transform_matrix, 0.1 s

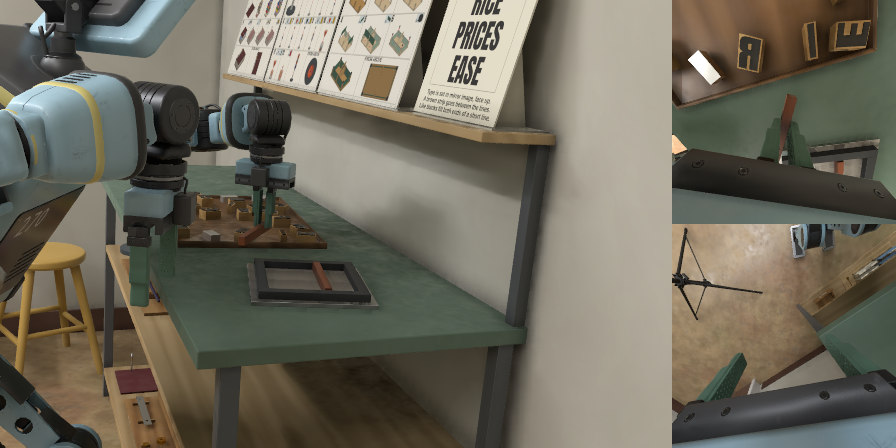R 380 -304 118, 0 0 -100, 0 100 0, 110. L 435 286 72, 1 1 -100, 98 -18 0, 11. Base. Camera 625 -1198 410, -3 98 -22, 100 5 8
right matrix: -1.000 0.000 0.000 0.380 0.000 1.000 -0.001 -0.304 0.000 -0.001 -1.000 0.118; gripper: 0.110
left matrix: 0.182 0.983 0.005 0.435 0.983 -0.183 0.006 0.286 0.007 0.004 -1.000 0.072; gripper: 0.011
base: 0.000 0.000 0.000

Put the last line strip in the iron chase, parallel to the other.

right matrix: -1.000 0.000 0.000 0.380 0.000 1.000 0.000 -0.305 0.000 0.000 -1.000 0.118
left matrix: -0.118 0.993 0.009 0.459 0.993 0.118 0.000 0.222 -0.001 0.009 -1.000 0.071; gripper: 0.000
